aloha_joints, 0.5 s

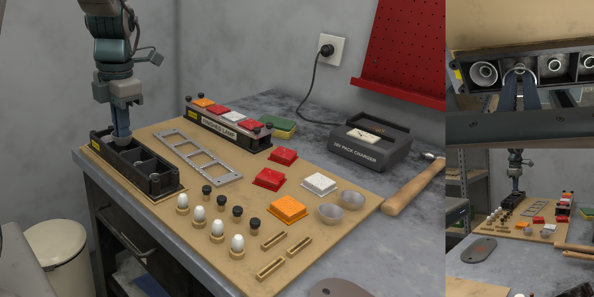R joints -32 24 13 111 -8 46 47, 405 309 82, 1 0 -100, 3 -100 0, 8. Torso joints 541. Base. Camera 109 -321 415, 60 65 -48, 75 -66 5
[-0.552, 0.421, 0.223, 1.937, -0.136, 0.796, 0.825, 0.07, 0.541, 0.000, 0.000, 0.000]

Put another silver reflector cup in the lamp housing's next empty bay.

[-0.555, 0.439, 0.220, 1.948, -0.141, 0.767, 0.828, 0.09, 0.541, 0.000, 0.000, 0.000]
